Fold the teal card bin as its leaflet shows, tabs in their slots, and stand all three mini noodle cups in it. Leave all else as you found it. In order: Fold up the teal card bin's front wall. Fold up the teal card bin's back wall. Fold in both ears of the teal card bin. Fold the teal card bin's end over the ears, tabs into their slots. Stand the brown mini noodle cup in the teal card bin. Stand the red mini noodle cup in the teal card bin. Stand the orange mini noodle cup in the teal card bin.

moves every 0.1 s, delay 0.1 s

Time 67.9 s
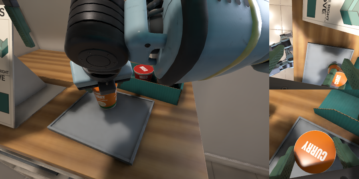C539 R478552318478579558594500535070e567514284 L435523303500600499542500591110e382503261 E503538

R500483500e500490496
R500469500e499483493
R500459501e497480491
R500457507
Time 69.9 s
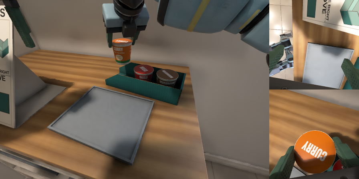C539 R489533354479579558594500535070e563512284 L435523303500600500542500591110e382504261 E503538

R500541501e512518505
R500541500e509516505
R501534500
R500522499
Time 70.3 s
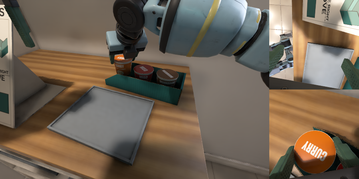C539 R488549354478579558594500535070e567519286 L435523303500600499542500591110e382503261 E503538

R500511500
hold
hold
hold
R500501500500500500514
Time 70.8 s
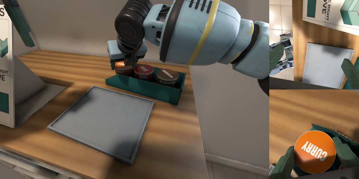C539 R489553354478579558594500535070e568522287 L435522303500600500542500591110e382503261 E503538

R500501500500500500510
hold
hold
R500496500
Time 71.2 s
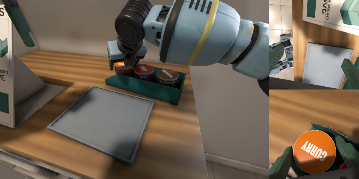C539 R488554354478579558594500535080e568522287 L435522303500600499542500591110e382503261 E503538

R500490500
R498481500
R494471499
R490465496500499500505
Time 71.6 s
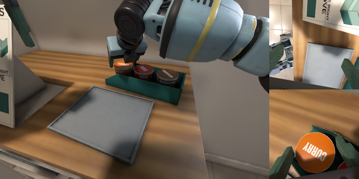C539 R488549354478579558594500535080e567520286 L435522303500600499542500591110e382503261 E503538

R486464491e484479493
R487467485500500500510
R492468478
R499475477
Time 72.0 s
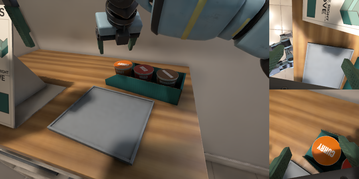C539 R484536351478579558593500536090e561512284 L435523303500600499542500591110e382503261 E503538

R502481483
R501490490
R500496496
R500500500500500500503
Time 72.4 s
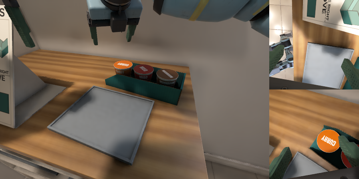C539 R483526343478579558593500535090e562508282 L435523303500600500542500591110e382503261 E503538

hold
hold
hold
hold
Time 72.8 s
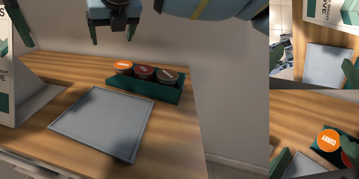C539 R483526343478579558594500535093e562508282 L435523303500600499542500591110e382503261 E503538

hold
hold
hold
hold
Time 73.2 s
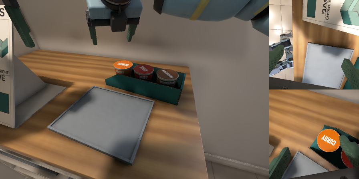C539 R483526343478579558594500535093e562508282 L435523303500600500542500591110e382503261 E503538

hold
hold
hold
hold
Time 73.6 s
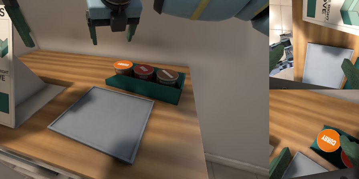C539 R483526343478579558594500535093e562508282 L435523303500600500542500591110e382503261 E503538

done
